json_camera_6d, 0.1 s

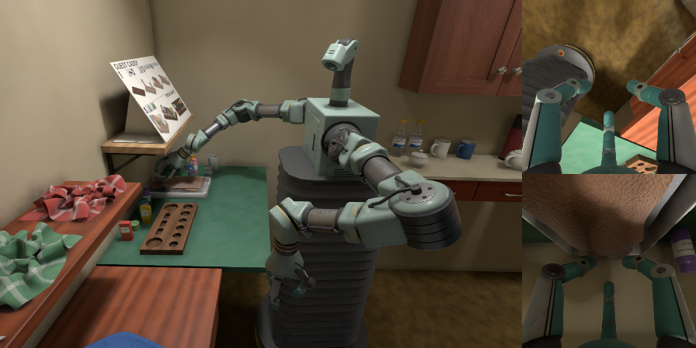R -486 1 1414, -73 62 29, -34 4 -94, 44, tips 0 -30 147, 26 15 147, -26 15 146. L 55 315 761, -3 90 43, -44 37 -82, 60, tips 0 38 146, 33 -19 146, -33 -19 146. Base. Camera 1511, 4 -90 -43
{"right": {"position": [-0.486, 0.001, 1.414], "rotation": [0.589, 0.788, -0.180, -0.336, 0.036, -0.941], "gripper": 0.044, "thumb": [0.000, -0.030, 0.147], "index": [0.026, 0.015, 0.147], "middle": [-0.026, 0.015, 0.146]}, "left": {"position": [0.055, 0.315, 0.761], "rotation": [0.898, 0.216, -0.384, -0.439, 0.371, -0.818], "gripper": 0.060, "thumb": [0.000, 0.038, 0.146], "index": [0.033, -0.019, 0.146], "middle": [-0.033, -0.019, 0.146]}, "base": [0.000, 0.000, 0.000]}

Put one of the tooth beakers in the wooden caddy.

{"right": {"position": [-0.449, -0.011, 1.413], "rotation": [0.585, 0.791, -0.181, -0.333, 0.031, -0.942], "gripper": 0.044, "thumb": [0.000, -0.030, 0.147], "index": [0.026, 0.015, 0.147], "middle": [-0.026, 0.015, 0.146]}, "left": {"position": [0.055, 0.315, 0.761], "rotation": [0.898, 0.217, -0.384, -0.439, 0.370, -0.818], "gripper": 0.060, "thumb": [0.000, 0.038, 0.146], "index": [0.033, -0.019, 0.146], "middle": [-0.033, -0.019, 0.146]}, "base": [0.000, 0.000, 0.000]}
